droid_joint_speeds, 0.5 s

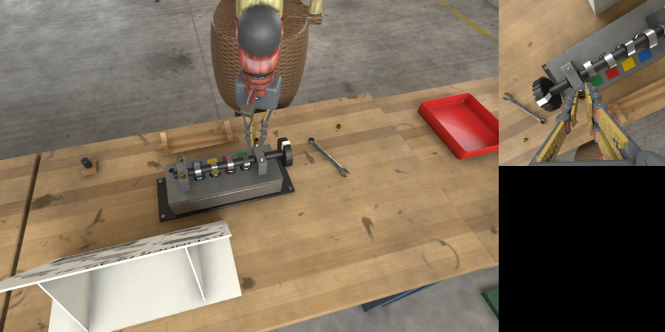R joints -6 10 36 96 0 38 -168, 550 57 158, 1 0 -100, -9 -100 0, 12. Torso joints 255. Base. Camera 1027 107 705, -57 -8 -82, -14 99 -1

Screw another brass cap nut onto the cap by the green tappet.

[0.00, 0.02, 0.01, 0.00, 0.00, -0.03, 0.00, 1.00, 0.000, 0.000, 0.000, 0.000]
